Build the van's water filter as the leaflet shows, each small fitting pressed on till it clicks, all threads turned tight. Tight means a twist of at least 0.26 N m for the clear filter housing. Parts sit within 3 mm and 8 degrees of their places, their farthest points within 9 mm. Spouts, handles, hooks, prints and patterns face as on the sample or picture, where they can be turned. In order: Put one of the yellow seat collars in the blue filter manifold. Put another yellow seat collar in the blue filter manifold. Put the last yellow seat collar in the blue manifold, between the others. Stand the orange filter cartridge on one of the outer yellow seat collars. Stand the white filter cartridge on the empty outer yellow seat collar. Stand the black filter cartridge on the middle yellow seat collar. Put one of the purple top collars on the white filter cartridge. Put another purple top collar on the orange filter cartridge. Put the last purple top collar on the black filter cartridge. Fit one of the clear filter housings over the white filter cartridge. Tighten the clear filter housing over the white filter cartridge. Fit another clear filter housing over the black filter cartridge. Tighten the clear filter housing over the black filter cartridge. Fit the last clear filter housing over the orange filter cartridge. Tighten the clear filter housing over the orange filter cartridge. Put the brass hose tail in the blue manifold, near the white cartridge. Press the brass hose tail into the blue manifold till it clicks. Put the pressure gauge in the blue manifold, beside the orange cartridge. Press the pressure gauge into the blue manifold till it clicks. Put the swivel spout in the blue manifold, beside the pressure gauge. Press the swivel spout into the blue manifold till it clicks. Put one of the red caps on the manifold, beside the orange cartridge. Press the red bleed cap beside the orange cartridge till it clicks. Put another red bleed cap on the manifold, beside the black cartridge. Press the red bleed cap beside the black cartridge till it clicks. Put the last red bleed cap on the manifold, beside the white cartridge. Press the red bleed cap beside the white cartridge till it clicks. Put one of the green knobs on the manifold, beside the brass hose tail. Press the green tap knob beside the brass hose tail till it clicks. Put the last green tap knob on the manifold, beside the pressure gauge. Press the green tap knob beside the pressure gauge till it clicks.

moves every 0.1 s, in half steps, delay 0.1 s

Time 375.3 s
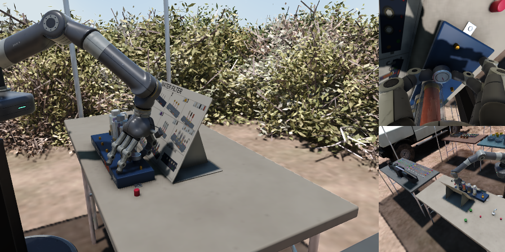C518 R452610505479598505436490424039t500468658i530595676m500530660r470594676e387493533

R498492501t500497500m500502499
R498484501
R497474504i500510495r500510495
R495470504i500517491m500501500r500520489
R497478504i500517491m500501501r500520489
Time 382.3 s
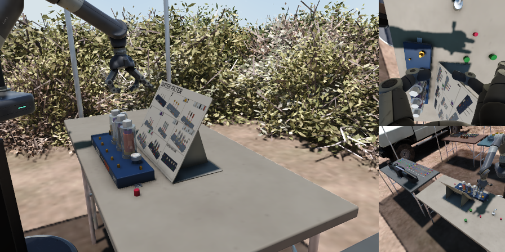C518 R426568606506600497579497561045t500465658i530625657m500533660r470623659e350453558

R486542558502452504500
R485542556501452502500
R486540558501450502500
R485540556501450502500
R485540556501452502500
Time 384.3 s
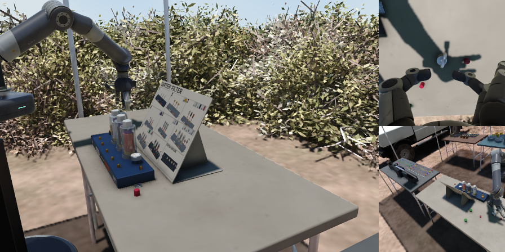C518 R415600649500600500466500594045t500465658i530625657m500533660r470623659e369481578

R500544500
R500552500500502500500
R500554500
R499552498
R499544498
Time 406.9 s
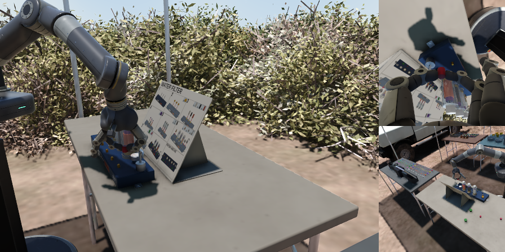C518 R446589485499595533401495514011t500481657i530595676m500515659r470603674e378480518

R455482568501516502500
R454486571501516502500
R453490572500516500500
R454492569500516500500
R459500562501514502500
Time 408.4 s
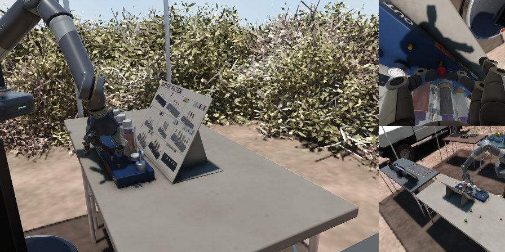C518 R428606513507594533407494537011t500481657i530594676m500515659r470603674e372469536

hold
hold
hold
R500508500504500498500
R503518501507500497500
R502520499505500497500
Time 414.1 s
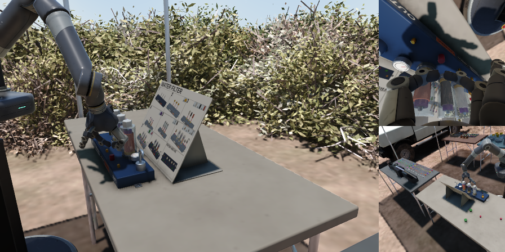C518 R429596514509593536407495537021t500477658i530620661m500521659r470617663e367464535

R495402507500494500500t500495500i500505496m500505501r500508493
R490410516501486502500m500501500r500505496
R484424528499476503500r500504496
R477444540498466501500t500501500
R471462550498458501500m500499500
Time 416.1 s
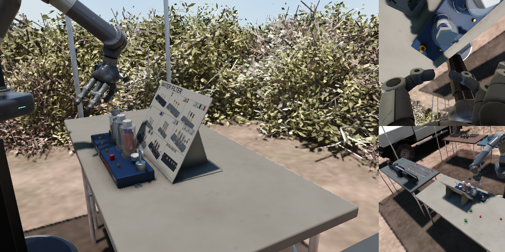C518 R408571570471596502475494404029t500473657i530625657m500525660r470625657e347450556

R501500562501446497500
R505500560501446497500
R506502559501446497500
R511508559501446497500
R513514558501446497500
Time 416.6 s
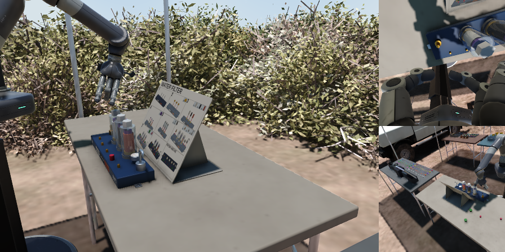C518 R410571587476596488527494404029t500473657i530625657m500525660r470625657e348453563

R514520556501446497500
R517524554501448497500
R519530553501448497500
R521532552503448496500
R524532550503448496500
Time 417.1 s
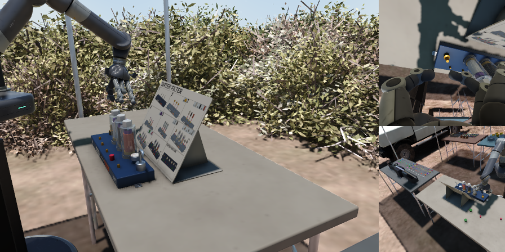C518 R415579602487597479571494430029t500473657i530625657m500525660r470625657e353460571

R527532551504450498500
R529534550504450498500
R532536547504450498500
R533538546503450496500
R535538545504450498500
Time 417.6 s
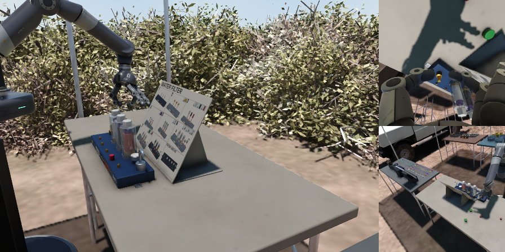C518 R424588616499597477596494472029t500473657i530625657m500525660r470625657e359469578

R537540544504452498500
R541542542504452498500
R542542542504452498500
R544542541504454498500
R546542540504454498500
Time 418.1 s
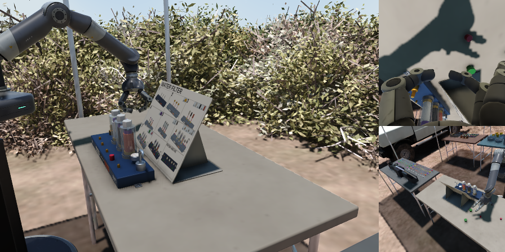C518 R435600628509598481598495518029t500473657i530625657m500525660r470625657e367482583

R548542539504454500500
R549542536504454500500
R549542536504456500500
R544538532504462498500
R536532525502470499500
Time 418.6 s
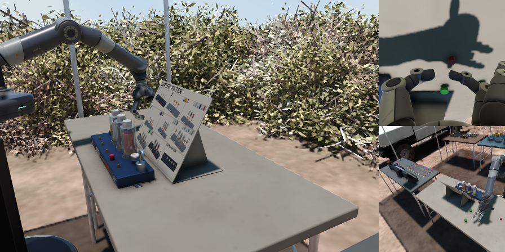C518 R448612639514598489582495557029t500473657i530625657m500525660r470625657e374499586

R526522516502478499500
R518512509502486499500
R508504503
hold
hold
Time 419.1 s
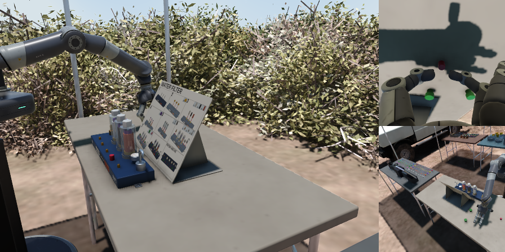C518 R452615641515598491575494566029t500473657i530625657m500525660r470625657e376505587

R501510502
R501520502
R499526503
R501524502
R500522500
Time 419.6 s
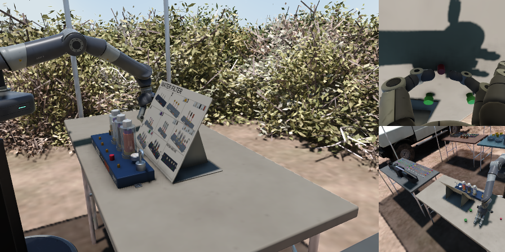C518 R453620642515598491575494566029t500473657i530625657m500525660r470625657e377508588

R500516500
R499508498
R499502498
hold
hold
Rt500503500m500496500
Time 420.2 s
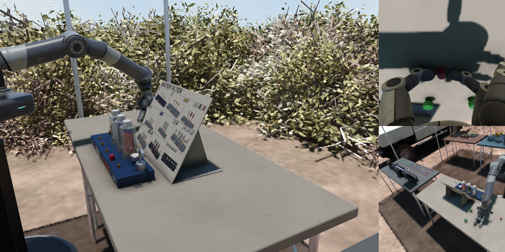C518 R453622642516598491575494566029t500473657i530625657m500525660r470625657e377510588

Rt500504500m500495500
Rt500504500m500495500
Rt500504500m500495500
Rm500495500
Rt500503500m500495500
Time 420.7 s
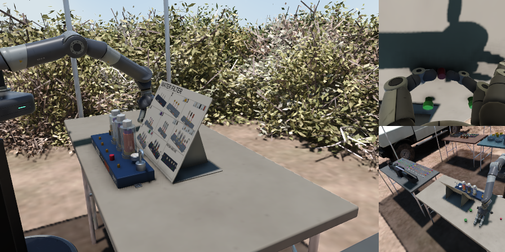C518 R453622642516598491575494566017t500478658i530625657m500518660r470625657e377510588

Rt500504500m500495500
Rt500502498i500499501m500495497r500499501
Rt500509494i500496503m500484490r500494505
Rt500515490i500492506m500475482r500493506
R500498500t500516490i500493506m500474482r500492506
R500488500t500517491i500492506m500473483r500492506
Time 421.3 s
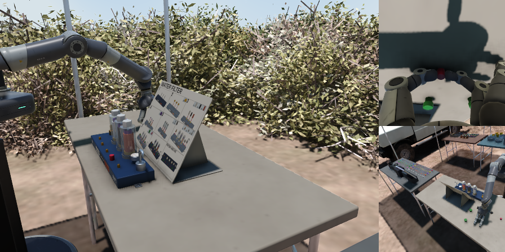C518 R453622642516598491575494566012t500480657i530619662m500515659r470619661e377510588

R499474498i500492506r500492506
R497458490500496500500i500492506r500492505
R495446480500494500500t500517490i500492505r500492505
R489442468500490500500i500492505r500492505
R483444457500484500500r500492505
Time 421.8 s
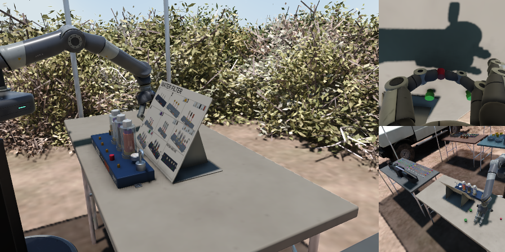C518 R452612639516598492573494569011t500480657i530607670m500515659r470607670e376497583

R482452444501480502500i500494503r500492504
R481458438501476502500r500492504
R480462436498476501500i500496502r500494503
R480462436498478501500i500496502
R480462436499478503500
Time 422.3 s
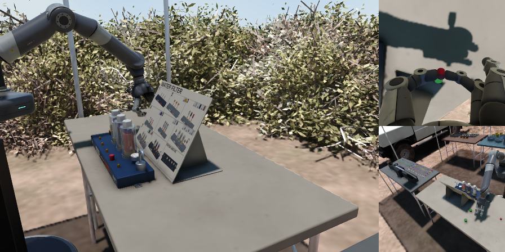C518 R447600623518598495556494582011t500480657i530600674m500515659r470596676e372478569

R479462434501476502500
R479462434500476500500i500497501
R479462434498478501500
R480462436499478503500
R480464436499476503500
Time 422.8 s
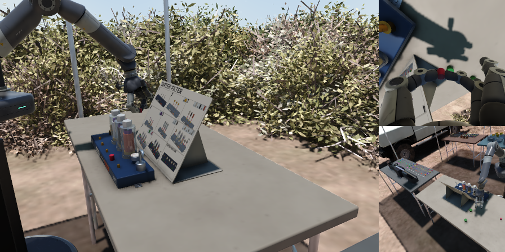C518 R441589605519598499536494593011t500480657i530595676m500515659r470595676e365463553

R479462434498476501500
R480462436500478500500
R480462436501478502500
R479464434499478503500
R479464434498476501500
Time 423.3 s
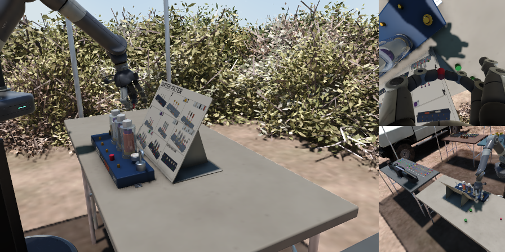C518 R435579587518598504514494599011t500480657i530595676m500515659r470595676e355453538

R480466436500476500500
R481470434501478502500
R481474434499476503500
R481480434499476503500
R478484433500476500500
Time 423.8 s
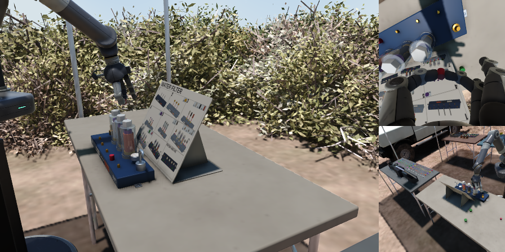C518 R430571569517598507491494599011t500480657i530595676m500515659r470595676e344447526

R478486431500474500500
R478488431501474502500
R480492432499476503500
R480494432498476501500
R478498433500476500500
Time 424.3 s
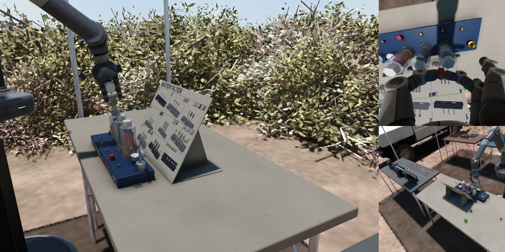C518 R424567550514598511467494594011t500480657i530595676m500515659r470595676e335444518

R480504436500476500500
R483522442500478500500
R484544450501482502500
R491566462498486501500
R492582475498492501500
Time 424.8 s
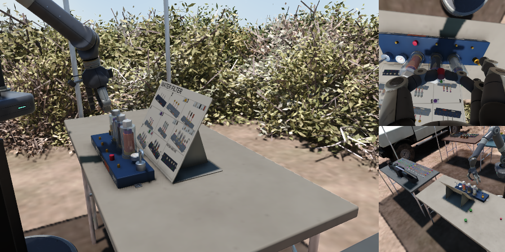C518 R419574534512598514449494586011t500480657i530595676m500515659r470595676e335447508

R496594491500496500500
R498598496
R499590498
R500576500
R499554503
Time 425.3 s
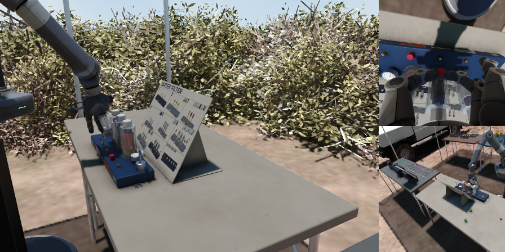C518 R418599532511598515446493584011t500480657i530595676m500515659r470595676e350457502

R500534500
R499514498
R500502500
hold
R500500500
